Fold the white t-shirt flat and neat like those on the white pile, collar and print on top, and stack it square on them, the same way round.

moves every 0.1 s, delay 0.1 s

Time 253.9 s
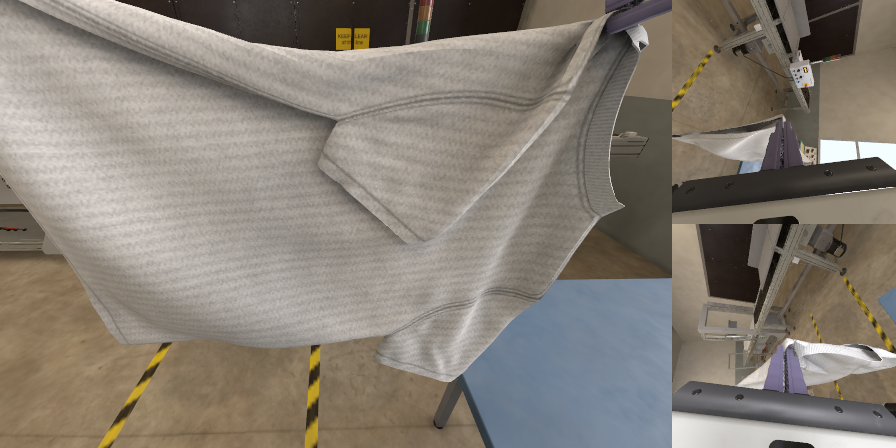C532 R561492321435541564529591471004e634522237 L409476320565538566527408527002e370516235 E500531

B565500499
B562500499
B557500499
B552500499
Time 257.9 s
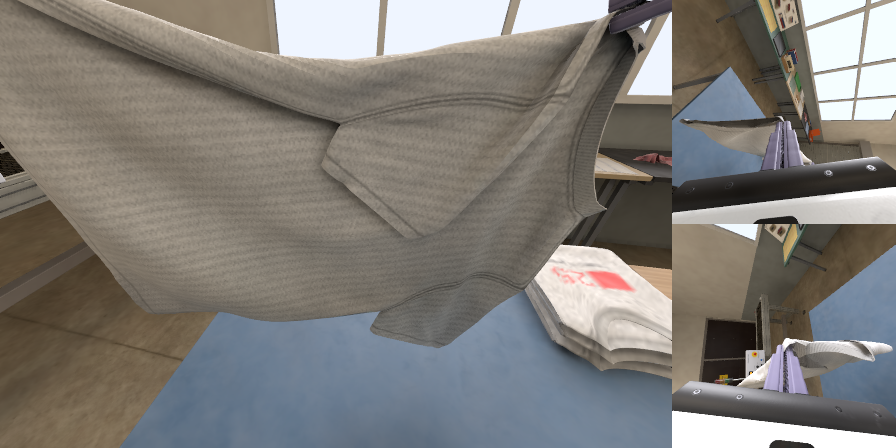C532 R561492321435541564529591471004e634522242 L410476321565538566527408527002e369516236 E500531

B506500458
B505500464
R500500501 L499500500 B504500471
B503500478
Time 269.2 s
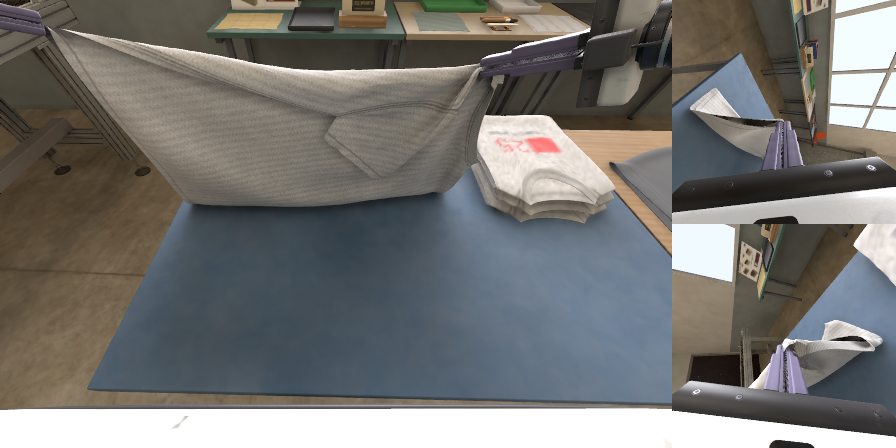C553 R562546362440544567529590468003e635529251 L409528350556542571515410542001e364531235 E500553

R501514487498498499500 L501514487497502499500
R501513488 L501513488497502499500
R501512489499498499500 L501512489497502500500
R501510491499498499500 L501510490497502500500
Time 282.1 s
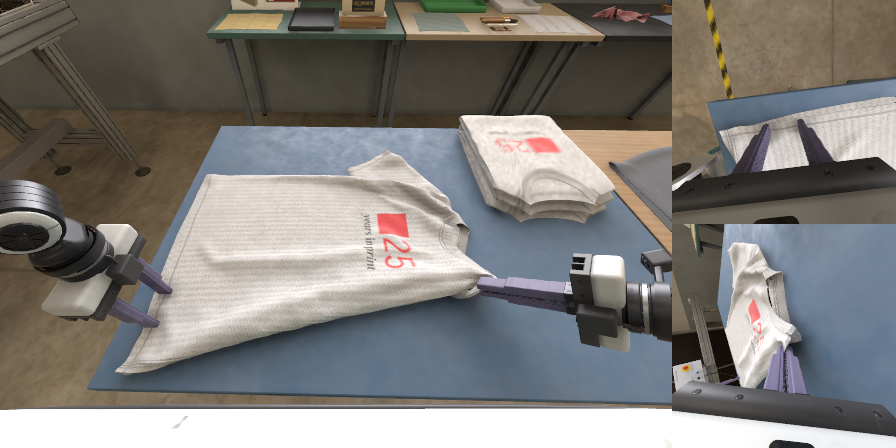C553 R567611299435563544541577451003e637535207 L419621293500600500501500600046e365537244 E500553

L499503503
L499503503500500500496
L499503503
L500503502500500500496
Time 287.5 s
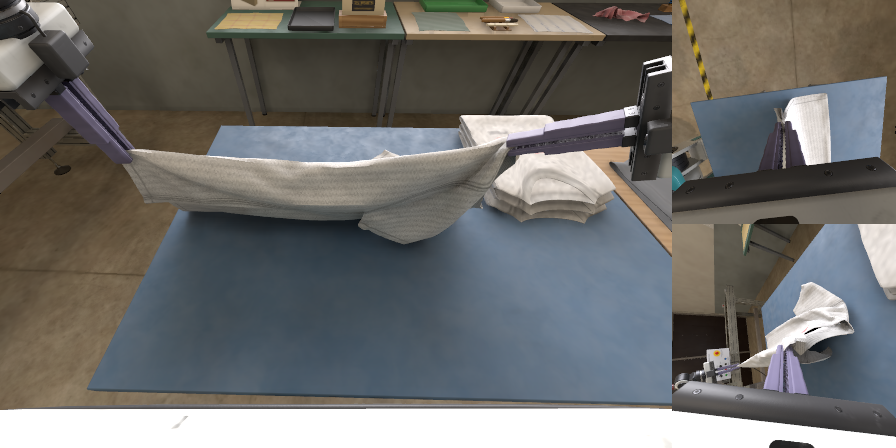C553 R568561334426552543543585471003e639534233 L419566335500599512501488599005e377520268 E500553

R500489509 L500489509501500501500
R500490507501500501500 L500490508502500500500
R501491506 L500492506
R500494504 L500494504
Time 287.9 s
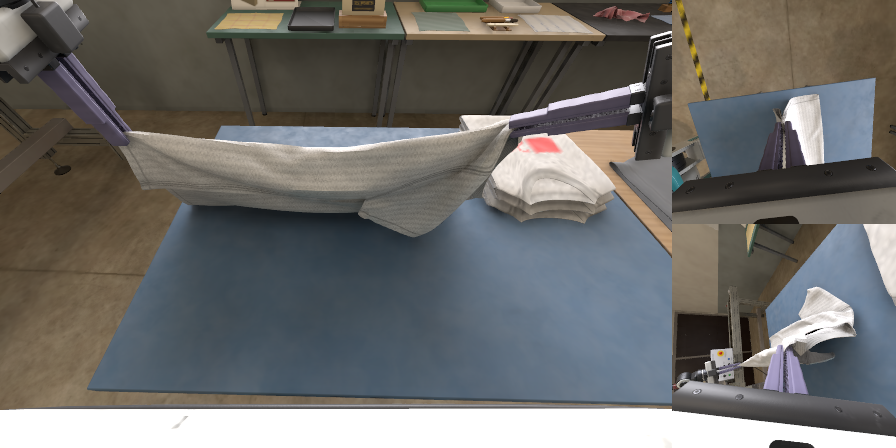C553 R568556338426551544542586472003e638533237 L419561339500599513501487599005e379518271 E500553

R500496503 L500495503
R500498502
hold
hold
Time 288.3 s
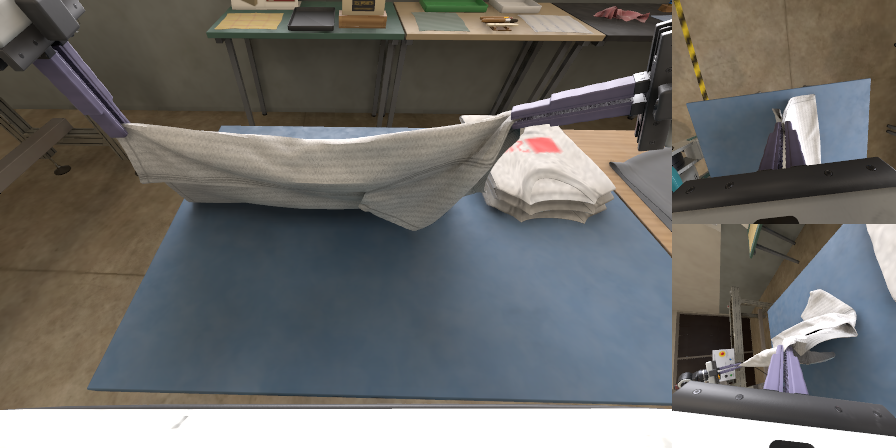C553 R568554340425550544542586472003e638533239 L419559340500599514501486599005e380517272 E500553

hold
hold
hold
R501501499
hold
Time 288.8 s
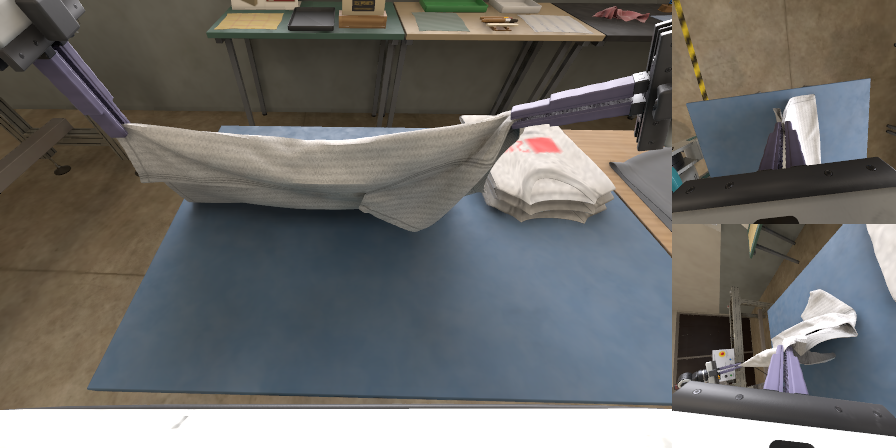C553 R568554340425550544542586472003e638533239 L419559340500599514501486599005e380517272 E500553

hold
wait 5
R501499501 L499499500
R502498501 L499499501
R502498501 L499498501
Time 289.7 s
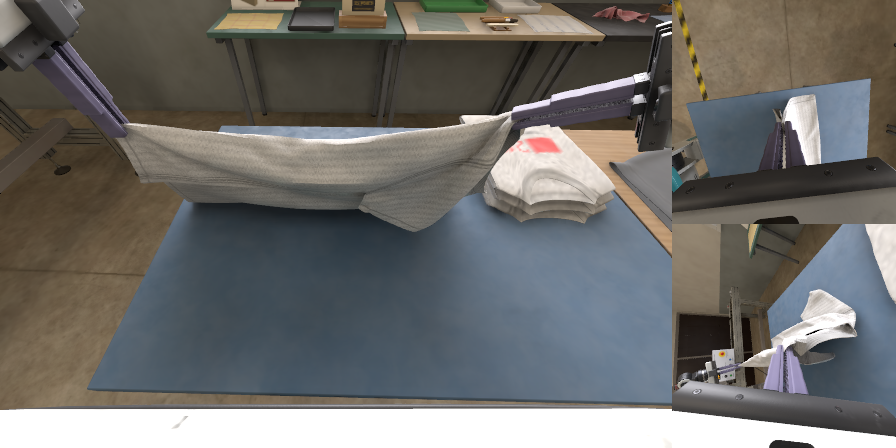C553 R568554340425550544542586472003e638533239 L419559340500599514501486599005e380517272 E500553

R503498500 L499498501
R503498501 L499497501
R504497501 L499497501
R503498501 L499498501
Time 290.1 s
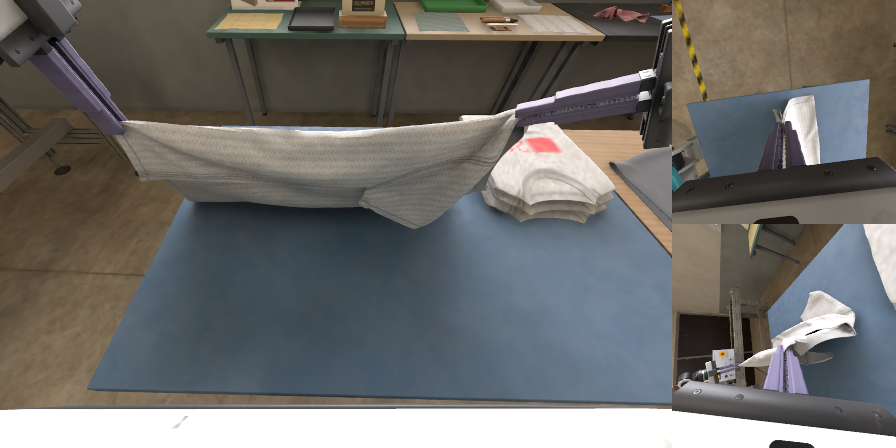C553 R569553340425550544542586472003e638533239 L419558341500599514501486599005e380517272 E500553

R502498501 L499499501
R501499500
hold
hold
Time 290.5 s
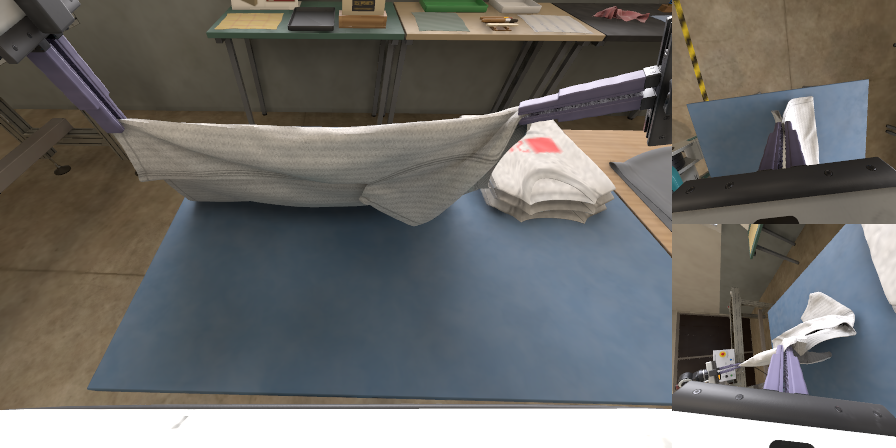C553 R570552340425550544542586472003e638533239 L418557341500599514501486599005e381516272 E500553

hold
hold
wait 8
R500503501 L500503501
R501507502 L500506502
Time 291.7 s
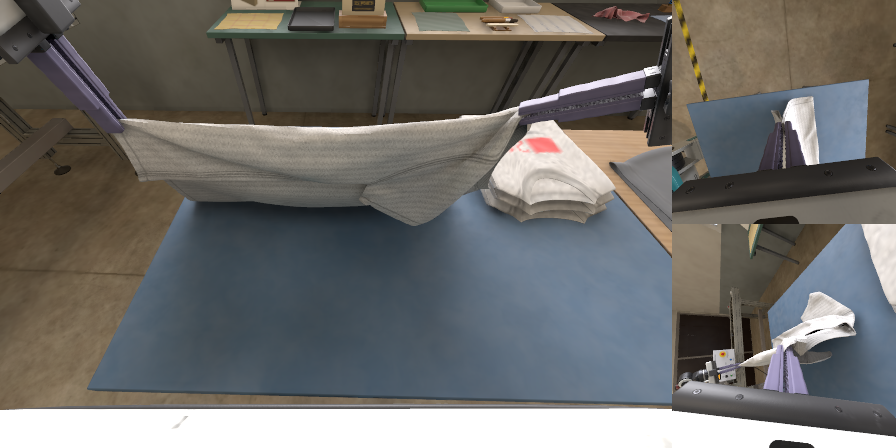C553 R570552340425550544542586472003e638533239 L418557341500599514501486599005e381516272 E500553

R501509502 L499508502
R501508501 L499508500
R501508496 L499509496
R501508492 L499508492
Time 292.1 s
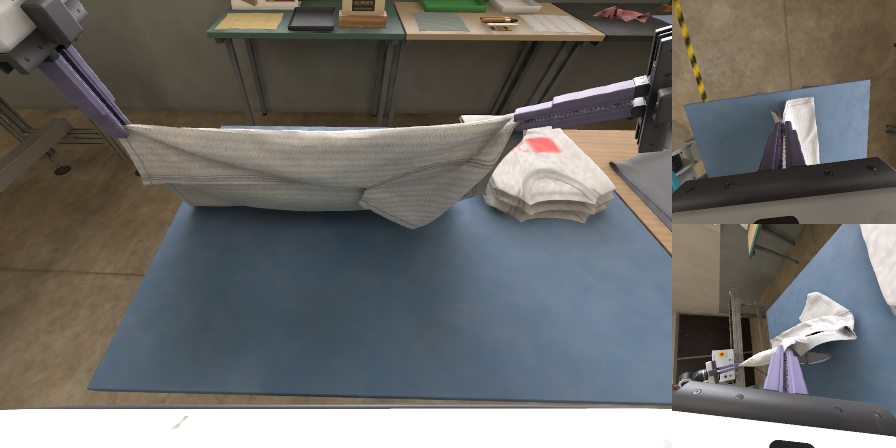C553 R570556341425550544542586472003e638533239 L418561342500599514501486599005e380518272 E500553

R501507489 L499507488
R500507487 L499506487
R500506485499501500500 L500506485
R500505484 L500506484
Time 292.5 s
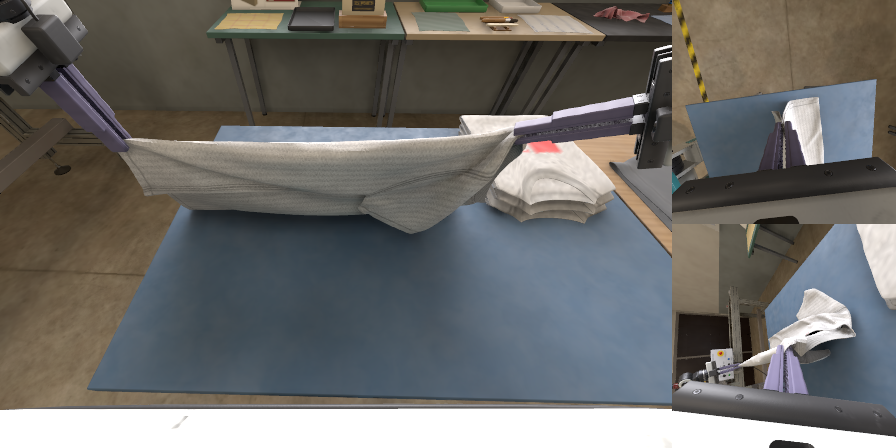C553 R571559337425550544542586472003e639534234 L418564337500599514501486599005e377520269 E500553

R501506483498500500500 L499506483
R501507483498500499500 L499507483500500499500
R500509483 L500509483
R500510483499501499500 L500510483
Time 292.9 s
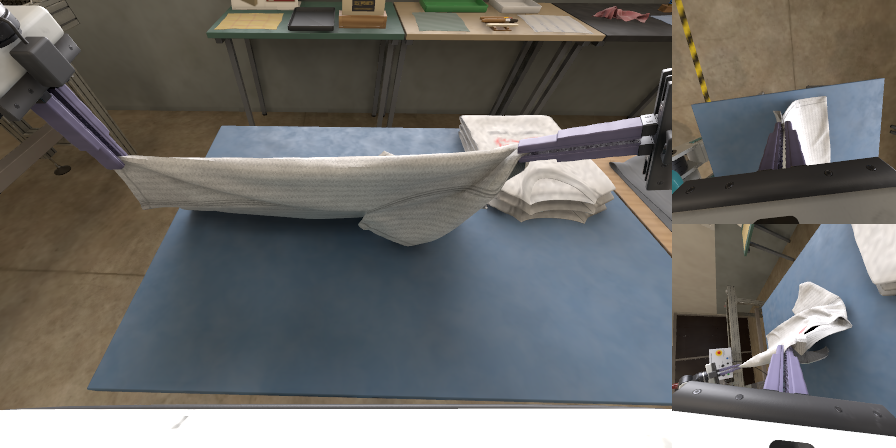C553 R571562329426552543542586469003e639535228 L417567330501599514501486599005e373522263 E500553

R500512483498502500500 L500512484500500499500
R500514484498502500500e499505484 L500514484e497504492
R500515484498501499500 L500515483500500499500e493504484
R500515484498501499500 L500515483
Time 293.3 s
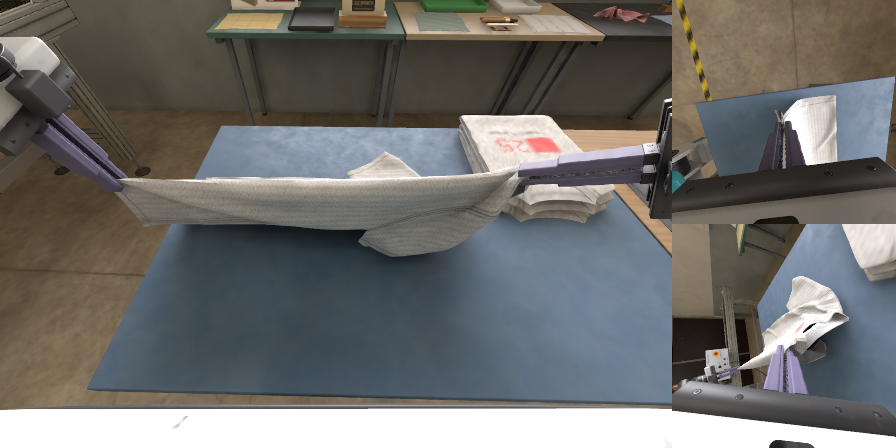C553 R571567322427553544541585466003e639536220 L418572323501599515500485599005e370525257 E500553

R500516483498501499500 L499515483501500499500
R501516483498501500500 L499515484
R501516483498501500500 L500516484500500499500
R500516484499501499500 L500516484500500498500
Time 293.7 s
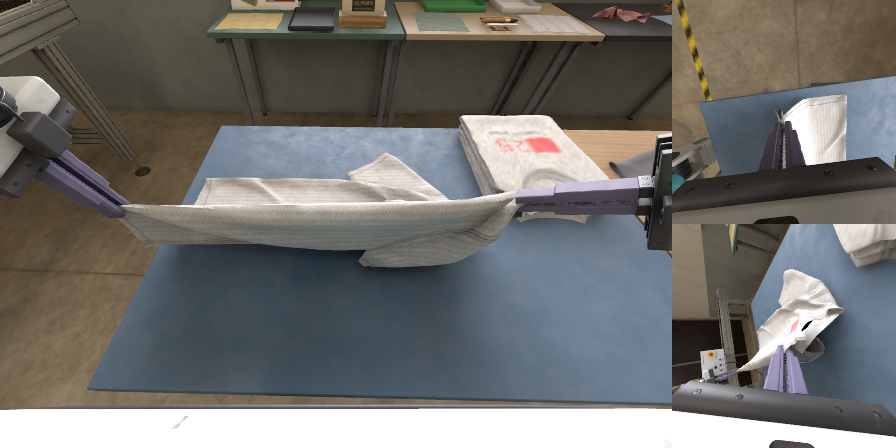C553 R571574315429555544542583464003e638537213 L417579316503599516500484599005e367528250 E500553

R500517484499501499500 L500516483
R500517483 L500517483500501499500
R501517484498501500500 L500517484500501499500
R500517484498501499500 L500517484500500498500
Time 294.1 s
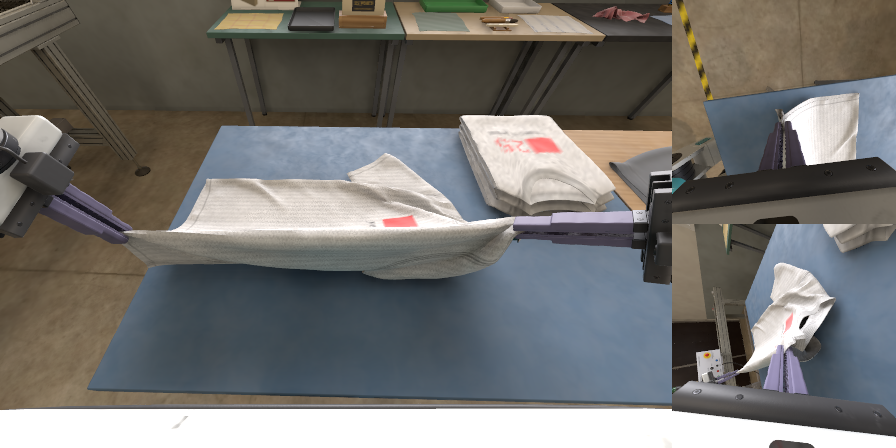C553 R570581308430556544542583462003e636537205 L417586308505599516500484599005e365531242 E500553

R500517484499501499500 L500516484
R500517484499501499500e495501484 L499516484500500499500
R501516485498501499500e495502487 L500516485499500499500
R500516485498501500500 L500516485499500498500
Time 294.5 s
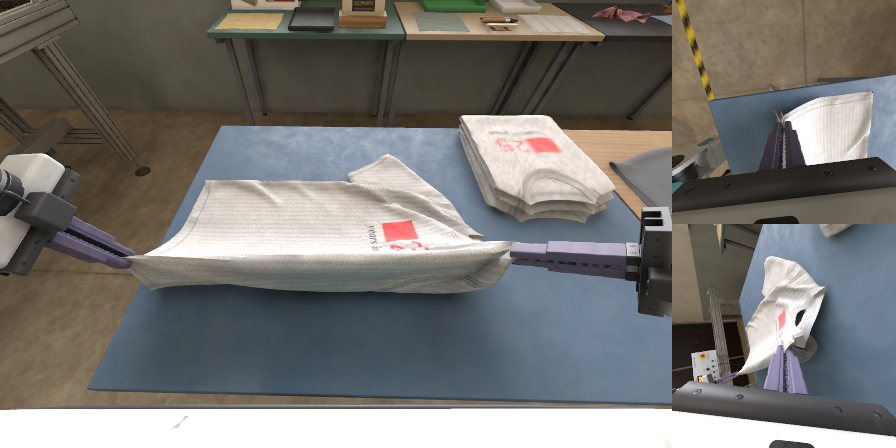C553 R570589301431557544542581459003e634536199 L417593301507598517500483599005e364534234 E500553

R500516485498502500500 L500515485
R500516485 L499515485500500499500
R501515486498501499500 L500514486500500499500
R501515487498501499500 L500514487500500498500
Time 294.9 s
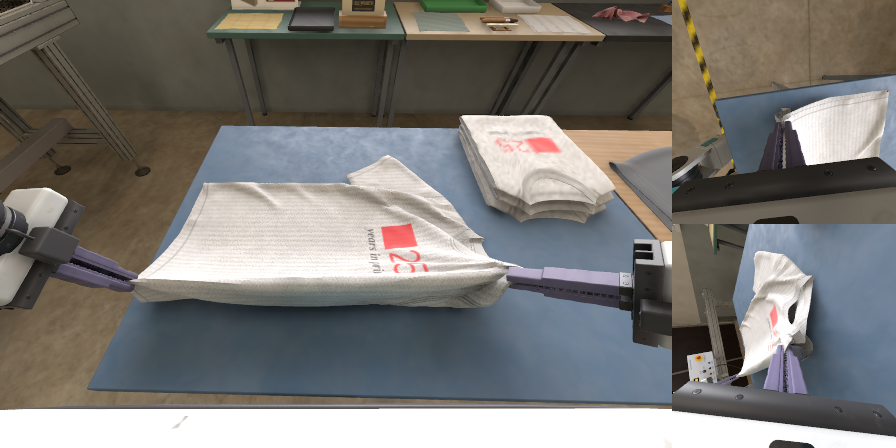C553 R570596294432558544541580457003e632537194 L417601295509598516500484599005e363536226 E500553

R500515487498501499500 L500514487
R500515487 L500514487499501499500
R501515488499501499500 L500513488499501498500
R500514489498502499500 L500513489
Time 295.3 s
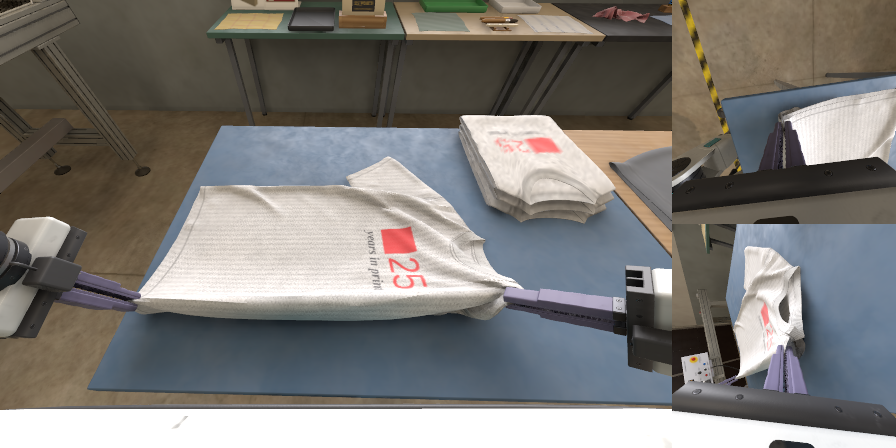C553 R570603289433560544541579454003e631536190 L417607289511598515500484599005e364536220 E500553

R500513489 L500512490500500499500e502504486
R500512490498501499500 L500511490500500499500
R501511491 L500510491500500499500
R500511491499501498500 L500510491499500498500
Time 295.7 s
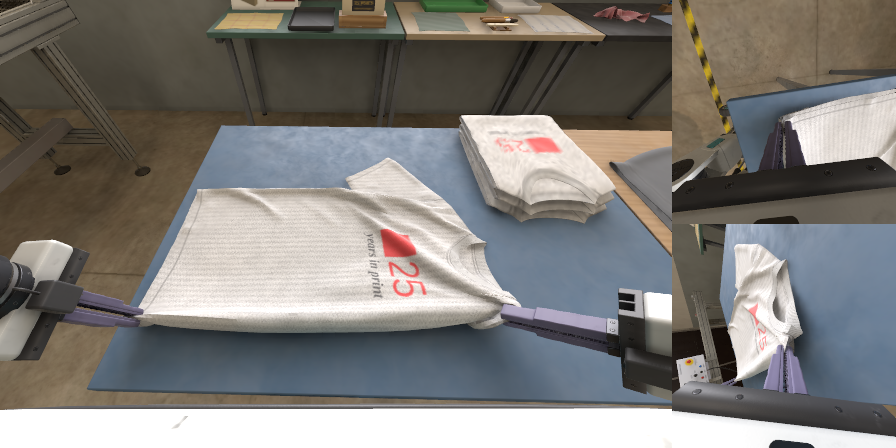C553 R570608284435562544541577452003e629535188 L417612285513598515500485599006e364537214 E500553

R500510492 L500509491
R500509492 L500507492500500499500
R500508493499501499500 L501506493500500499500
R500507494 L501505494500500499500
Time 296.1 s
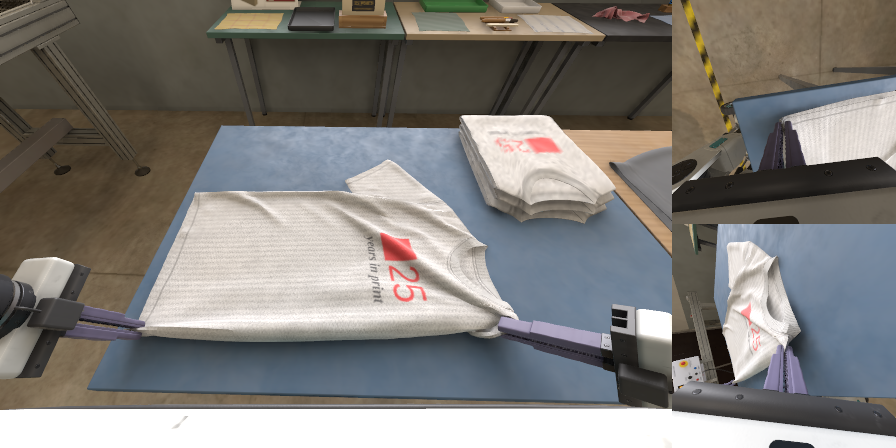C553 R570613280436563544542576451003e628534186 L417616281515598515500485599006e365537210 E500553

R500506494 L500505495500500499500
R500504496 L500504495
R500502498 L500502497499500499500
R500501499
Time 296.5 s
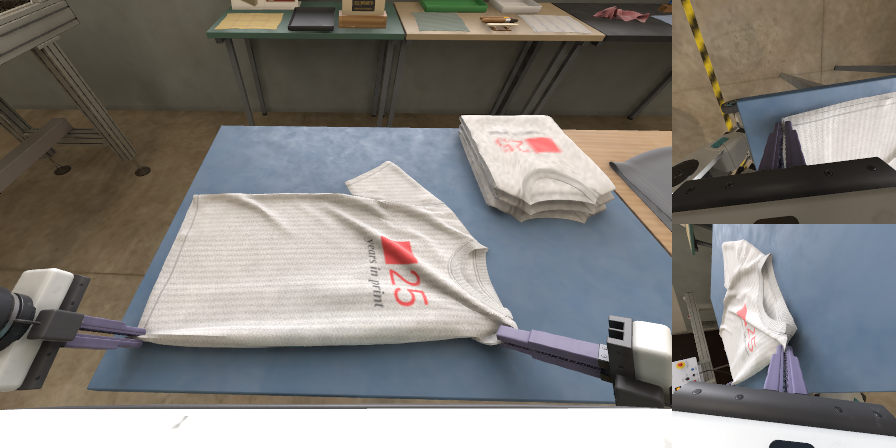C553 R570615278437564544542576450003e628534185 L418618279517597515500485599006e366537207 E500553

L500500500500500500500
hold
L500500500
hold
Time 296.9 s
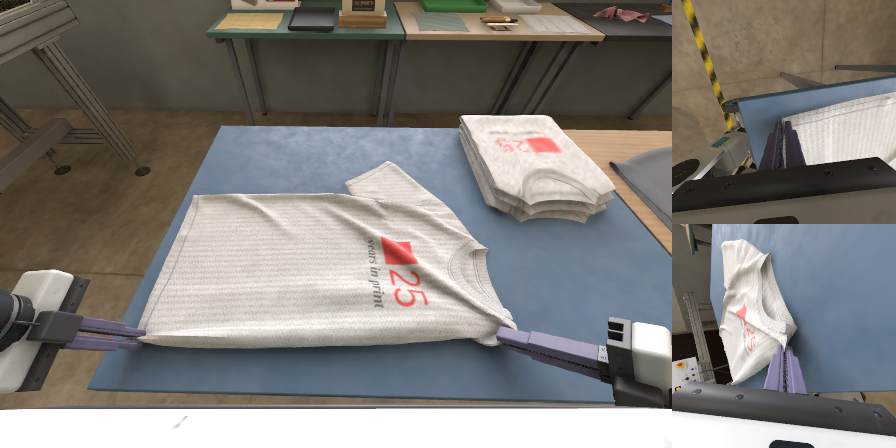C553 R570616278437564544542576450003e628534185 L418618278517597514500485599006e366537207 E500553

R500500500500501500512 L500500500500500500512
R499499500 L501501500
R499499501500500500515 L501502500500500500516
R499498502 L501502500
R499498502500500500504 L501501500500500500504
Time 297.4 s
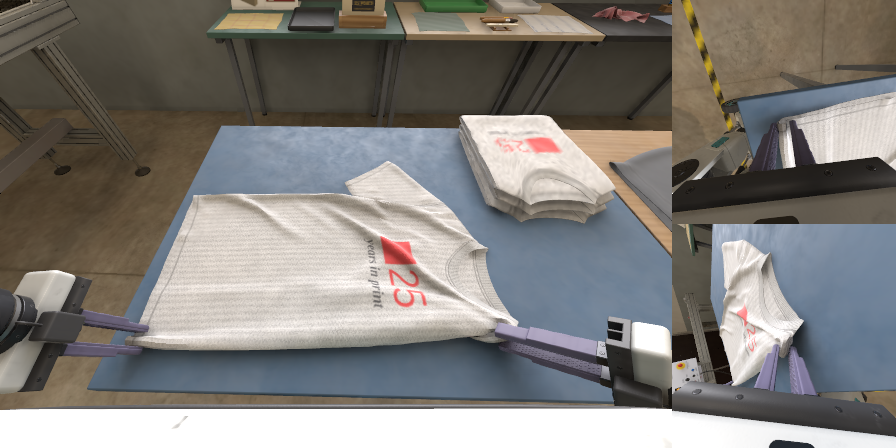C553 R570615278437564545541576449018e628534185 L418619278517597514500485599022e366537207 E500553

R499498501
R500498500 L500499500
R503499497 L498497500498500499500
R507499494 L497495499497500499500
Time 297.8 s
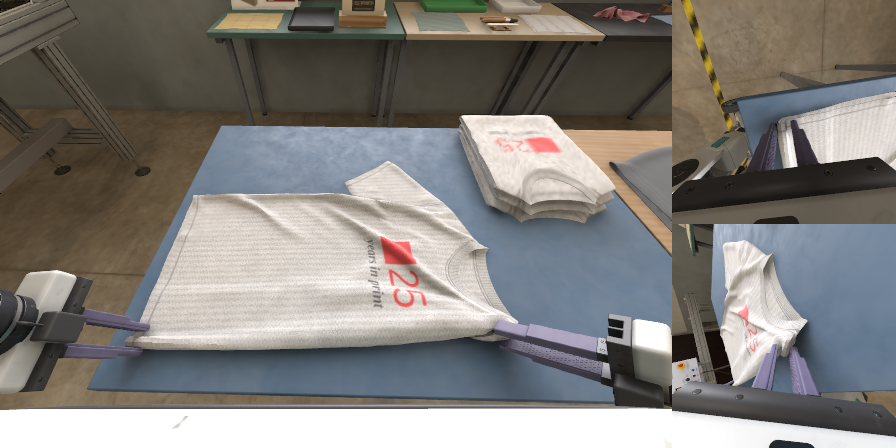C553 R570614278437564544541576449022e628533186 L418618278517597514500486599026e366537208 E500553

R510499492 L497494499496500499500
R511499491e490503487 L497492499495501499500
R512499492e490503486 L497491500495501499500
R512498493500500500503 L497490500496500500503
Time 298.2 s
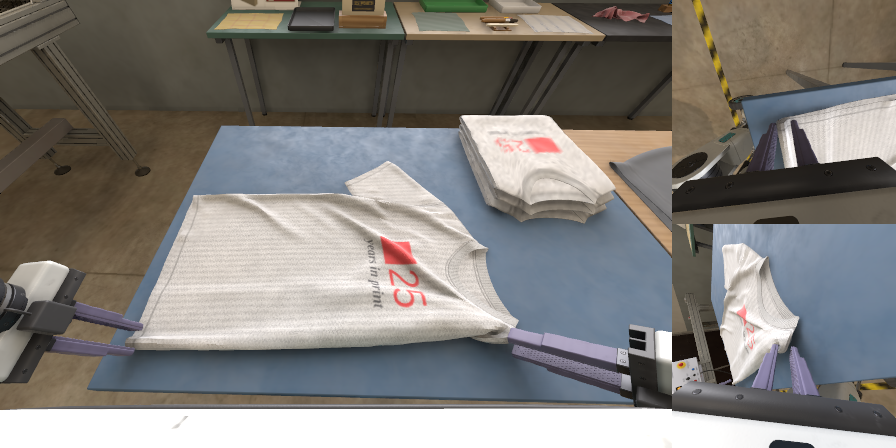C553 R574614275437564545541576449022e624534180 L417615278519598507500492600026e365537209 E500553

R512496495499500499500 L496489501496500501500
R511494498499501499507 L496487502497501501506
R510489501497503498500 L497485505497501502500
R510484503496504496504 L497484508498500502503
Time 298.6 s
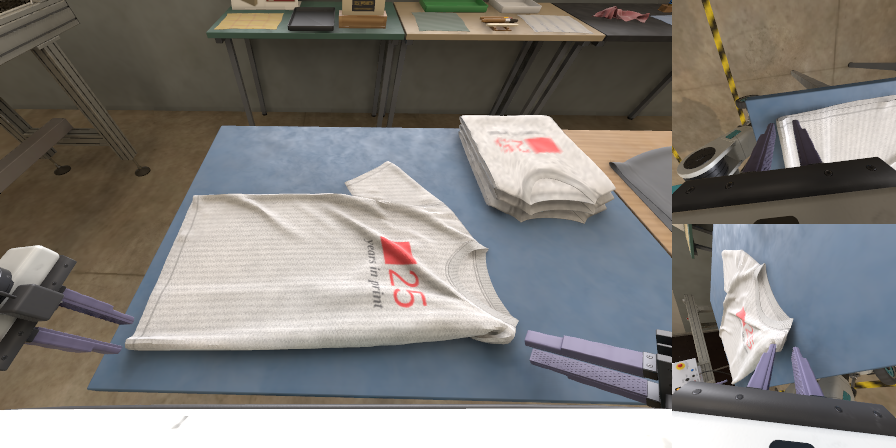C553 R579612273439565545541575448029e622533177 L415610279518598502501498600032e365537212 E500553

R508482506494506494500 L497485512498500502500
R506483508493507494503 L498487513499500503503
R503487509493507495500 L500491515499500503500
R501491511494507495504 L501495516500500503503
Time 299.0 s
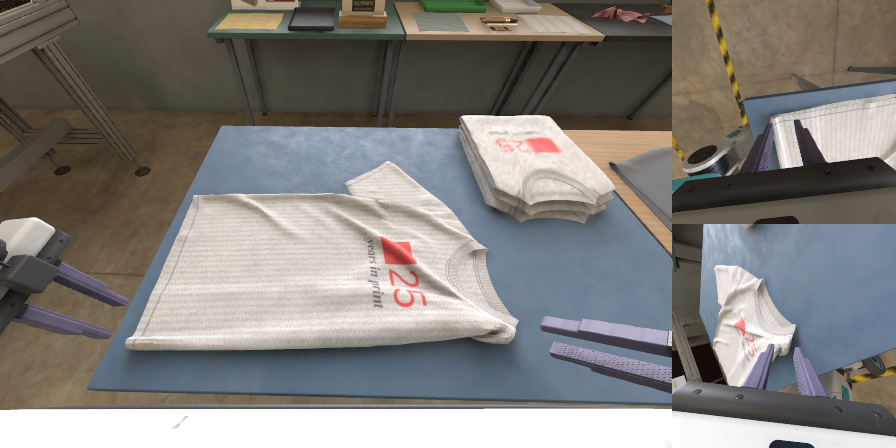C553 R583604276449574543542565437037e622524178 L414604284514599500501500600038e364536220 E500553

R499494515494507494500 L501497518500500503500
R498494519493508494503 L501497519500500503503
R498495522493508495500 L502497520500500503500
R497495525493508495503e519504536 L503498522500500503500
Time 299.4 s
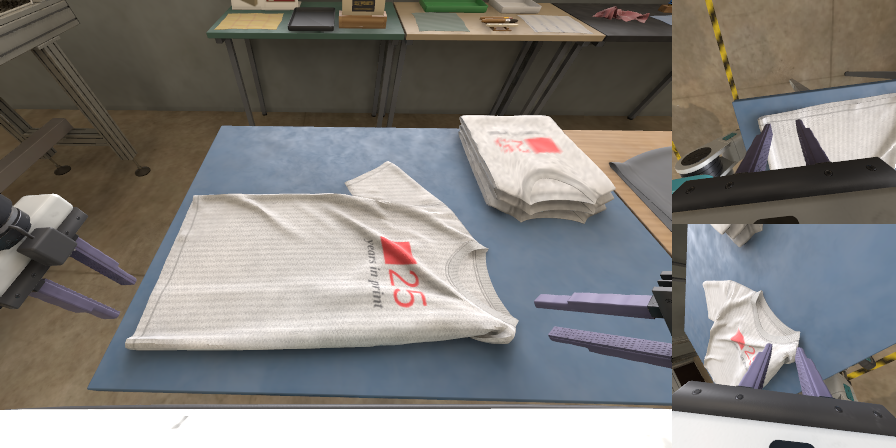C553 R582601283460583539540554426044e626517187 L415602292510600499501500600044e363535230 E500553

R496496526493509495500 L503498523501500502500
R496496528493509495500 L503498524501500502505
R496496529493509495500 L503498524500500503500
R496498529493509495504 L503499524e507494525
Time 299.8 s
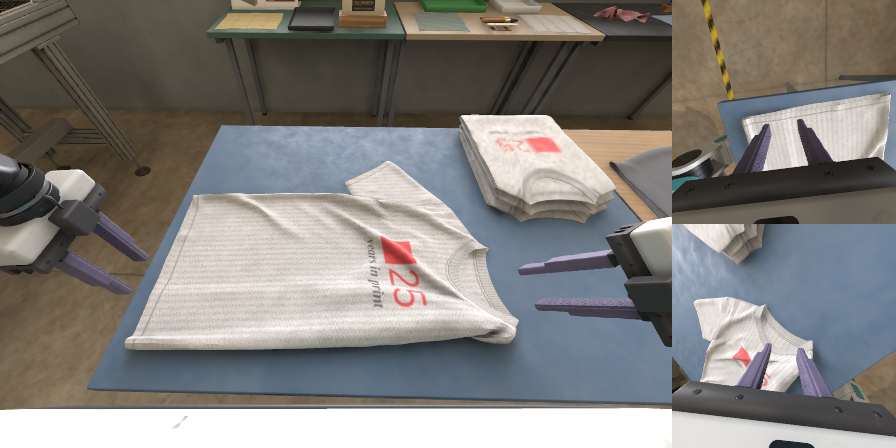C553 R581599294471590534534543416047e635521205 L416601302506600500501500600049e365534242 E500553

R496499528493509495500 L503500523501500502500e506492521
R496499526493508495500 L502500522e506495519
R496501526493508496500 L502501522500500501500
R496503526494508496500 L502502522500500501504
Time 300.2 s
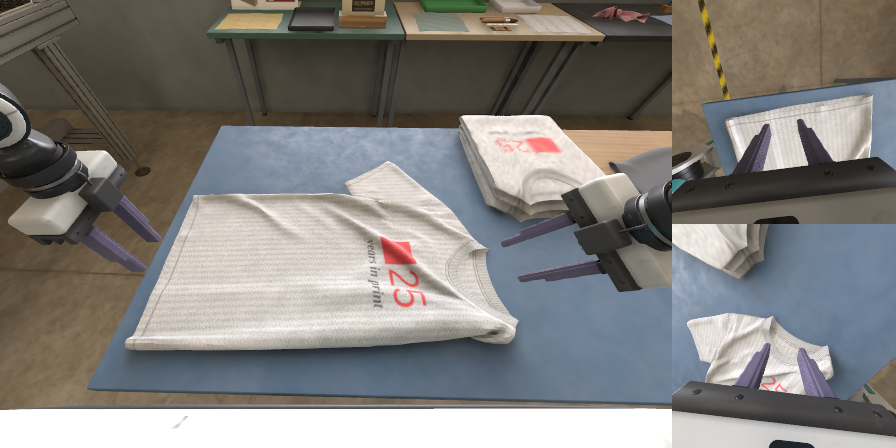C553 R579599306482595527526531408051e639533228 L417601312503600500501500600049e368532252 E500553

R496504525494507496500 L501504521
R496506524494507496503 L501505521501500501500
R496507524494507497500 L501506521501500502500
R496508523495506497504 L501507521
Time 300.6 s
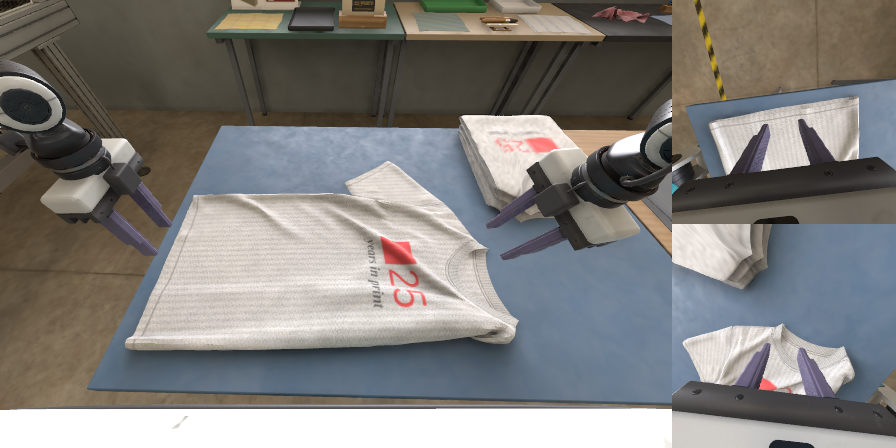C553 R577601317489598518517520403051e636544248 L418603321502600500501500600053e371532260 E500553

R496509522495506497500 L501508519
R495509521495506497500 L501508517
R496509519496505497500 L501507516500500501500
R496509517496504498500 L501507515500500501503
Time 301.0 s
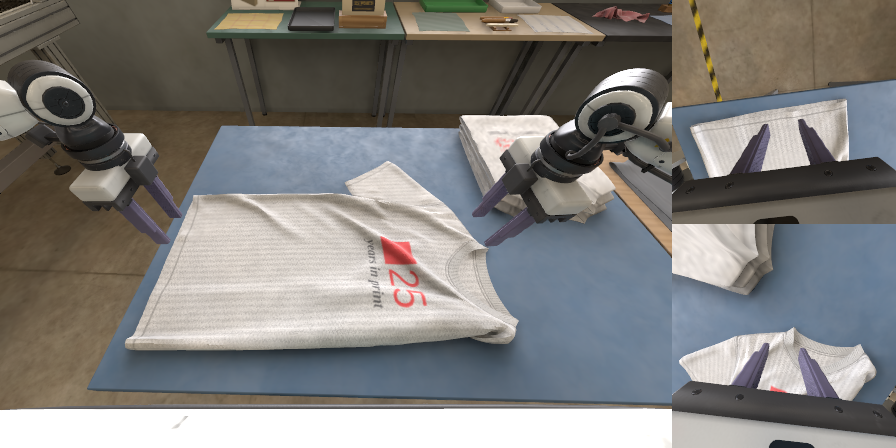C553 R575605327495599511508511401055e629550262 L418607329501600500501500600053e375533267 E500553

R496509515496504498500e488502518 L501508513
R496508513497503498500 L500508512
R496507511497503498500 L501508511
R496509509497503499500 L501508509
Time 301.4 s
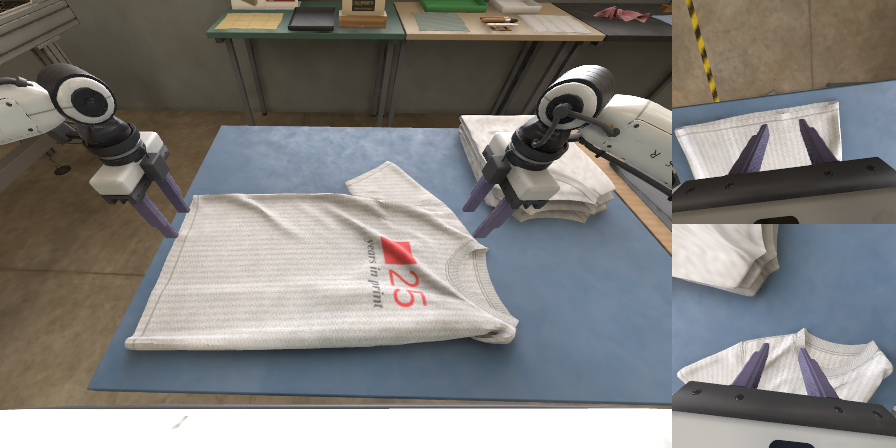C553 R574609333498600505503505400055e623551271 L419610335500600500501500600056e378534272 E500553

R496509508498502499500 L501509507
R497509507498501499500 L500509506
R498507505499501499500 L501508505
R498506504499501499500 L501506504
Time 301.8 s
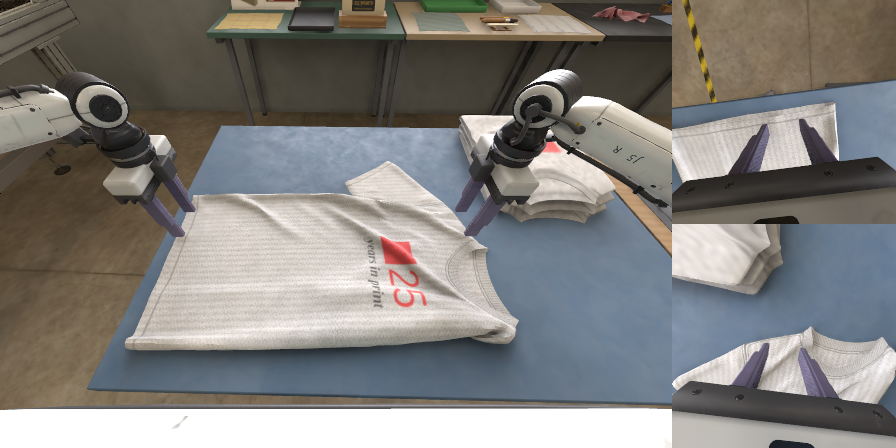C553 R572613336500600501500501400055e618553276 L419614338500600500501500600056e380535275 E500553

R499504502 L501503502
L500501501
hold
hold
R499503500 L500502500
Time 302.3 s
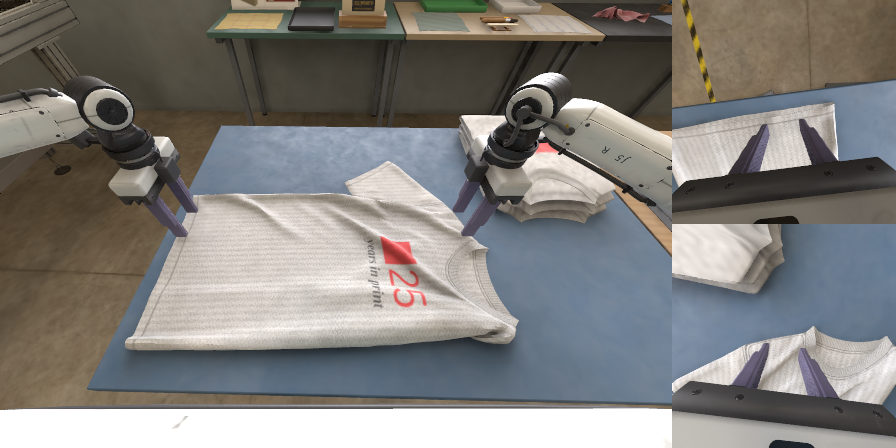C553 R572614337500600500500500400055e617554277 L419615339500600500501500600056e381536276 E500553

R499506500 L500504500
R498509499 L500507500
R498510499 L501508500
R499509499 L501507500
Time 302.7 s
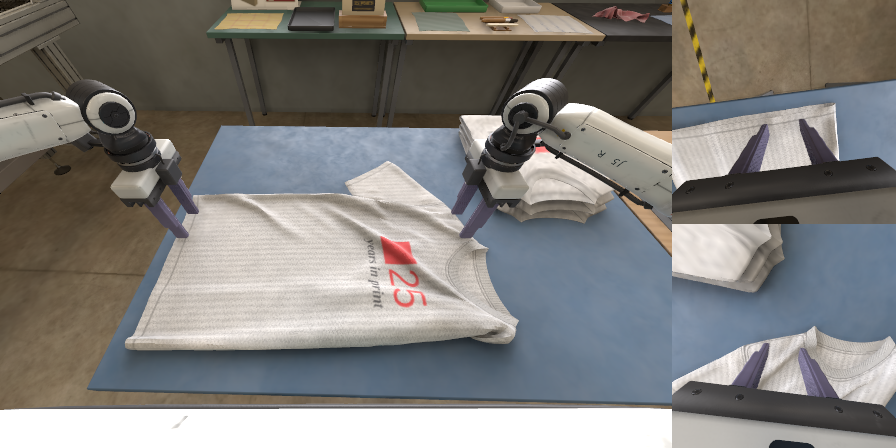C553 R571616337500600500500500400055e617555277 L420617339500600500501500600056e381536276 E500553

R500507499 L500505500
hold
L500501500
hold
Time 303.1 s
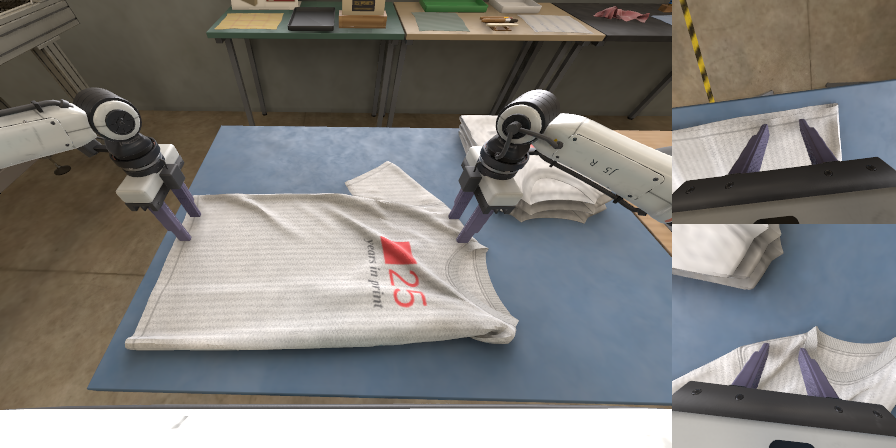C553 R571619336500600500500500400055e616556277 L420619339500600500501500600056e381537276 E500553

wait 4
R499499501
hold
hold
hold
R500502500 L500501500
